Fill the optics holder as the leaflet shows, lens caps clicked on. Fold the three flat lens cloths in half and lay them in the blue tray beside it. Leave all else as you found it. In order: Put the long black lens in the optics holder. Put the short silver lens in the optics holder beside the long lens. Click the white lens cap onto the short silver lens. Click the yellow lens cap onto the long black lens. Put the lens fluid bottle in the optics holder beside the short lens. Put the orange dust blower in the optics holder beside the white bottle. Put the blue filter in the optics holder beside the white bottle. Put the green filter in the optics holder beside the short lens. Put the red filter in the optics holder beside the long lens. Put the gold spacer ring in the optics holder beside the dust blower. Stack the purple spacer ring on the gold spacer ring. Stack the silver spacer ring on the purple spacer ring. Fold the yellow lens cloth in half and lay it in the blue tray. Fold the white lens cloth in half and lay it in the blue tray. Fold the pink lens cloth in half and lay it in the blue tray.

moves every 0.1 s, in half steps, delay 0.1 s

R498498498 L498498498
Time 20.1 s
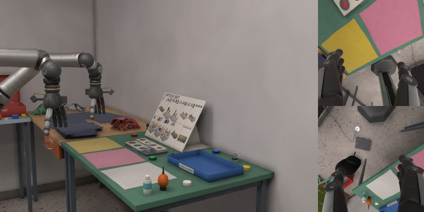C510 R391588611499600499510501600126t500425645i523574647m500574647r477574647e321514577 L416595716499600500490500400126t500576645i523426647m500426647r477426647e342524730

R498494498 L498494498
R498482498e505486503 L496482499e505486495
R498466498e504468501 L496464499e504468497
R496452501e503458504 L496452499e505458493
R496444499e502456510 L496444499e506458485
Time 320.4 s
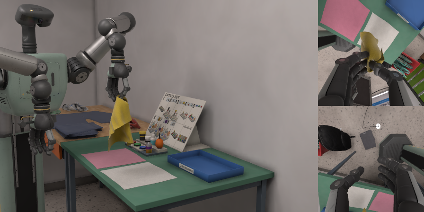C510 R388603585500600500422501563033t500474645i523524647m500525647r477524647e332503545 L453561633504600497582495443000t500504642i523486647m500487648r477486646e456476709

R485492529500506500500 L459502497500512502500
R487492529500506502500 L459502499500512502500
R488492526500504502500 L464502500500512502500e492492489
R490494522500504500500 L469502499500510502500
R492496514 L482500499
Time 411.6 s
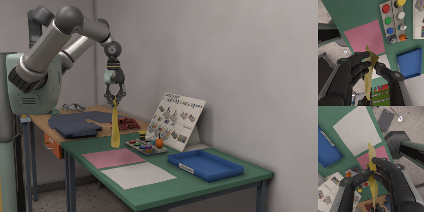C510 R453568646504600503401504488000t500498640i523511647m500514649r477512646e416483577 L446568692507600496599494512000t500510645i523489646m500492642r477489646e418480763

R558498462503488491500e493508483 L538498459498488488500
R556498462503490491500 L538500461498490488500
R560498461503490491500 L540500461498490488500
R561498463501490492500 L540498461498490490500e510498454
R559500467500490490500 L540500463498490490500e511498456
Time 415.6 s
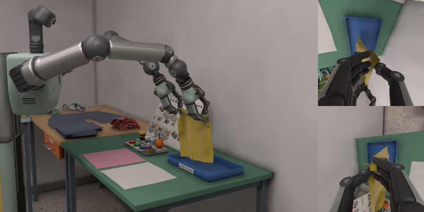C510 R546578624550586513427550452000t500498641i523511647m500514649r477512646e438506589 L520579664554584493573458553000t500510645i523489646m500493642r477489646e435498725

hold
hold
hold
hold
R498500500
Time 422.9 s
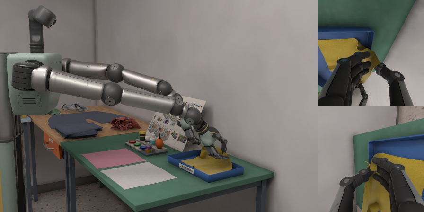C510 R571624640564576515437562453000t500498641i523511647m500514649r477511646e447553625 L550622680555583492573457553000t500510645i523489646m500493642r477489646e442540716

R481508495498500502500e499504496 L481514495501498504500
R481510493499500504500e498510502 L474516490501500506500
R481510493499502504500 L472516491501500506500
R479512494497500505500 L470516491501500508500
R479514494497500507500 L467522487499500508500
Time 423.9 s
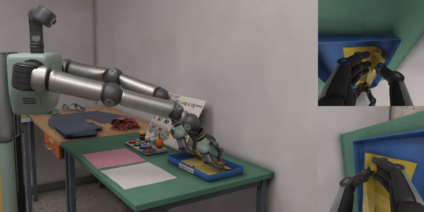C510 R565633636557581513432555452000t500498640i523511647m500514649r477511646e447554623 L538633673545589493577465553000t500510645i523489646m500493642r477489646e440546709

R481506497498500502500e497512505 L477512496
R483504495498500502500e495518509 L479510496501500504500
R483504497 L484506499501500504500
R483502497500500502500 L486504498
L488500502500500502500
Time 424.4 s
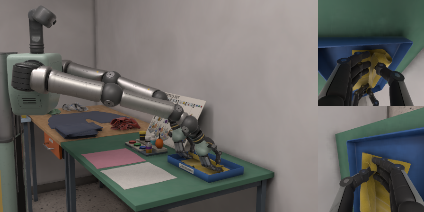C510 R563636635556582512431554452000t500498640i523511647m500514649r477511646e447554621 L535637671541591494579468553000t500510645i523489646m500493642r477489646e438549706

hold
L492496503500500500500
L493496505
hold
hold
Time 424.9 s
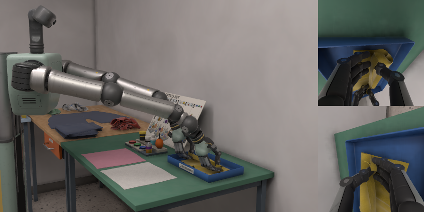C510 R562636635555582512431554452000t500498640i523511647m500514649r477511646e447554621 L535637671541591494579468553000t500510645i523489646m500493642r477489646e438550705

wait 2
Rt500485505i500501500m500498497r500501501 Lt500507500i500497500m500491505r500496500
Rt500478506i500505500m500502496r500506501 Lt500511500i500494500m500487506r500494500
Rt500476505i500506499m500504495r500507500 Lt500511500m500485506
R490496500t500488502m500505499r500505500 Lt500505500m500494501
Rt500499500i500502500m500503501r500502500 Lt500501500m500500499
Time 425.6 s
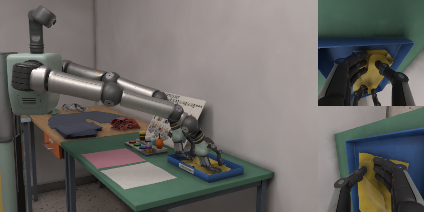C510 R562636635555582512431554452020t500478646i523516646m500516645r477517647e447554621 L535637671541591494579468553022t500520645i523483646m500480648r477483646e438550705

Lt500499500m500503499
Rt500507498i500499500m500501501r500498500
Rt500511496i500495498m500498499r500494498e497516517 Lt500499500
R490494500t500510496m500497499r500494498
Rt500505498i500497499r500496499 L490496504
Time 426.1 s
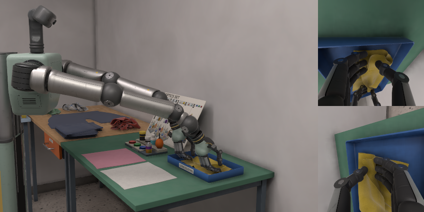C510 R562636634555582512431554452011t500487643i523513645m500516646r477513645e447555622 L535637671541591494579468553018t500519645i523483647m500483647r477483646e438550705

R487492498t500500501m500499500r500499500e499506508 L488494502
R483492497t500498502i500500501m500501501r500501501e500508510 L486494502
R476496492499502504500t500497501i500501501e501498494 L482492501
R470496489497502507500t500498501e505484469 L477490498
R470486489497500507500t500495501i500504501m500501501r500504501 L477486496
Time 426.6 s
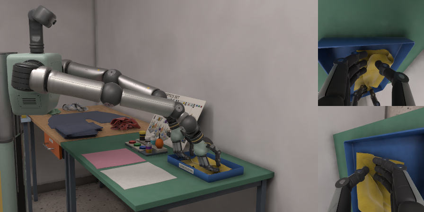C510 R560636633554584511429552452012t500486644i523513646m500516646r477513646e447553618 L533636670541591494579468553018t500519645i523483647m500483647r477483646e440545710

R470484489497500507500m500501500 L477486494500500502500
R470482489497500509500 L477482496
R470480491498500511500 L477480494501500504500
R470478491496500511500r500501500 L477476496501500504500
R468476491496500511500 L475476494501500506500
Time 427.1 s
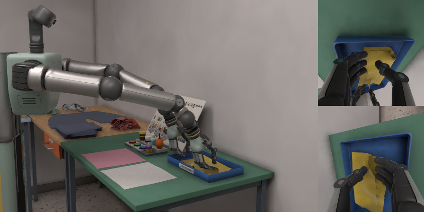C510 R554631630547588509425544450017t500482645i523517647m500517646r477516647e448546609 L527631668539592495580470552018t500519645i523483647m500483647r477483646e441539714

R470472489498500511500 L475472494499500506500
R472470489498500513500 L474470492499500506500
R472468491498500513500 L475470496
R473470495498500511500 L477472498499500504500
R475470494498500511500 L479472497499500506500
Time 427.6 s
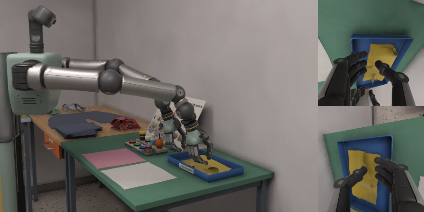C510 R547624626538592507421536450017t500482645i523517647m500517646r477517647e448539606 L522624666534594494581474553018t500519645i523483647m500483647r477483646e442532716

R475470496498500511500 L479472496499500506500
R477470496498500511500 L479476496499500504500
R477468496498500511500 L482474499499500504500
R482474499 L484478501
R488486502498500502500
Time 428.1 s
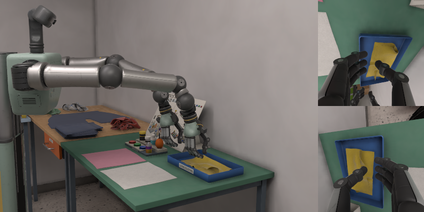C510 R543617625530595505419528449017t500482645i523517647m500517646r477517647e448534607 L517618664530595493582477553018t500519645i523483647m500483647r477483646e442527718

R490498500 L496496503500500502500
hold
hold
hold
hold
hold
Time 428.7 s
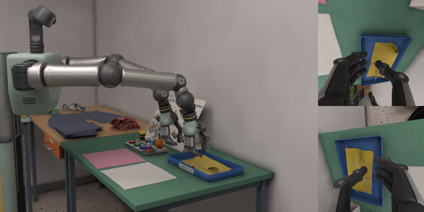C510 R542617625529596505419527449017t500482645i523517647m500517646r477517647e448533607 L517617664530595494582478553018t500519645i523483647m500483647r477483646e442527717

R493498505 L495498505
hold
R492496503 L497498505
hold
hold
R505498507504500497500
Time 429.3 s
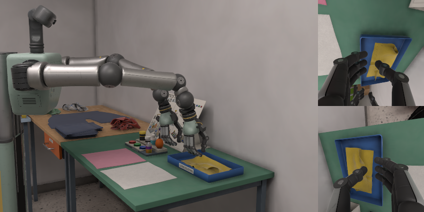C510 R542616625529596504419527449017t500482645i523517647m500517646r477517647e448533607 L517617665530595494582478553018t500519645i523483647m500483647r477483646e442527718

R518500513505500493500
R525502516505500491500
R529500517506498489500
R532500519508498486500
R534504519509500484500
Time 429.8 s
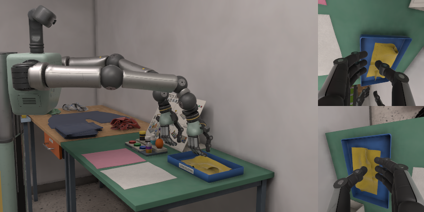C510 R550617629536593510421536450017t500482645i523517647m500517646r477517647e449538614 L517617665530595493582478553018t500519645i523483647m500483647r477483646e442527718

R534506519509500484500
R536506520511500482500e499536531
R538510520511498480500e498540523
R535516516511498480500e495546517
R531522515513500480500e494550511
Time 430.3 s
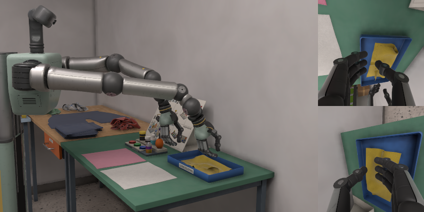C510 R561620634549585519428552453017t500482645i523517647m500517646r477517647e448547621 L517617665530595493582478553018t500519645i523483647m500483647r477483646e442527718

R524526512511500482500
R511526506508498488500
R497526505505498495500
R486526498504500499500e497518482
R481526495e499508482
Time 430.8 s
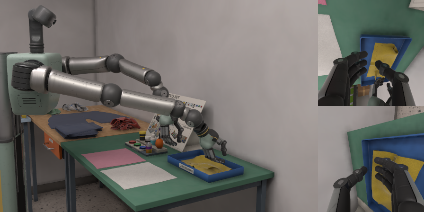C510 R567627637557578526434562457017t500482645i523517647m500517646r477517647e447556620 L517617665530595493582478553018t500519645i523483647m500483647r477483646e442527718

R478522492e499502482
R474522490498500502500e499506494
R470520491497500507500e499504494
R470518491495500509500e500504498
R474510490495500509500e499506506
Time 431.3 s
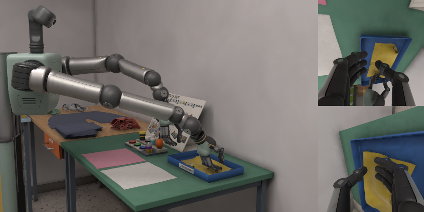C510 R563635634554580525432560457017t500482645i523517647m500517646r477517647e447555616 L517617665530595494582478553018t500519645i523483647m500483647r477483646e442527718

R472508493495500509500
R474504492493500509500
R474500492494500511500
R475500496496500511500
R474498492495500509500
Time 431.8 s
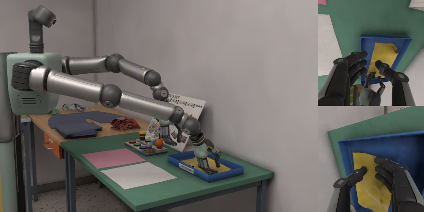C510 R559637631547586522427551454017t500482645i523517647m500517646r477517647e447556618 L517617665530595494582478553018t500519645i523483647m500483647r477483646e442527718

R474498492495500507500
R476496492495502507500
hold
R488496500498500502500r500502500
hold
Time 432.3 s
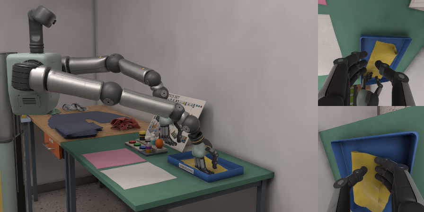C510 R555637630542589518424545453017t500482645i523517647m500517646r477516646e447553618 L517617665530595494582478553018t500519645i523483647m500483647r477483646e442527718

Rr500502500
Rr500503501
hold
R490496502
R488496502
Rr500502501
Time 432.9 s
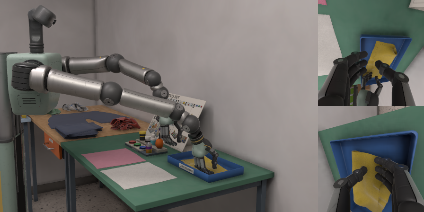C510 R555637630542589518424545453017t500482645i523517647m500517646r477517646e447552617 L517617665530595493582478553018t500519645i523483647m500483647r477483646e442527718

hold
R492496501
hold
R492492501t500496500i500504500m500504500r500506501 L494498503t500504500i500496500m500496500r500496500
R492482501t500494500i500505500m500505500r500508501 L488498502500500502500t500505500i500495500m500495500r500495500
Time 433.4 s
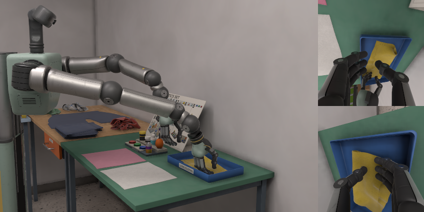C510 R555637630541589518424545453019t500481645i523518647m500518646r477518647e448552617 L517617665530595493582478553019t500519645i523482647m500482647r477482646e442527718

R490468502t500495500r500508500 L484498501501502504500
R488450502499504504500r500502499 L480500499501502506500
R480442501498504511500r500499499 L476500502499500506500
R472444503496502513500r500498500e502468512 L474500502499500508500
R459448497494500513500e501460494 L474500504501502508500
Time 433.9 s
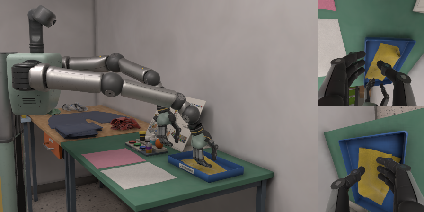C510 R552626630537592516421540454028t500476645i523522647m500522646r477523647e449541614 L512618665524597494584483552028t500524645i523478647m500478647r477478646e442527719

R446456493493500515500r500499500 L472500501501502508500
R439466490493500517500 L470500501502500510500
R440482492493500519500e500480500 L472502501502500510500
R440494492491500520500e501494508 L474502502501502508500
R442500494491500520500 L474502502499502508500
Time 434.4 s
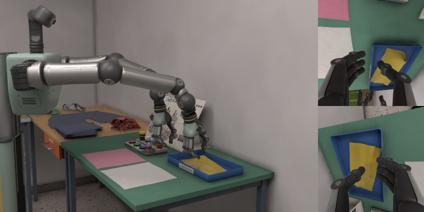C510 R538619627522597509416524451028t500476645i523522647m500522646r477522647e448530608 L505619664516599495586489551028t500524645i523478647m500478647r477478646e442526719

R444498491493500519500 L476500502499500508500
R446496491493500517500 L476500502501500508500
R450498492495500517500e503504516 L478500502501502506500
R454500494494500515500e503512518 L480500501501502504500
R467500498496500511500 L486500502501500504500
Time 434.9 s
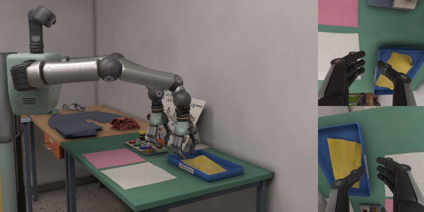C510 R526619624507600503413508451028t500476645i523522647m500522646r477522647e448527607 L500619664510599495587494550028t500524645i523478647m500478647r477478646e442526720

hold
hold
hold
R494498501
hold
R487500498 L488502502500500502500
